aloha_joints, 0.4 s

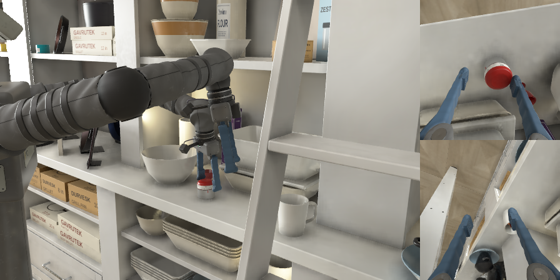R joints 111 35 -100 84 -120 111 -144, 626 -220 231, 17 -8 -98, 41 91 0, 78. L joints 100 14 -112 68 -111 92 -139, 655 101 66, 11 13 -99, -27 96 10, 91. Camera 283 -1184 534, 27 93 -23, 96 -28 0
[1.744, 0.240, -1.961, 1.195, -1.933, 1.612, -2.428, 0.73, 1.932, 0.608, -1.745, 1.461, -2.091, 1.929, -2.520, 0.63]

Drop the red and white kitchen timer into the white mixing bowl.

[1.734, 0.288, -1.927, 1.239, -1.928, 1.560, -2.399, 0.74, 1.932, 0.608, -1.745, 1.461, -2.091, 1.929, -2.520, 0.63]
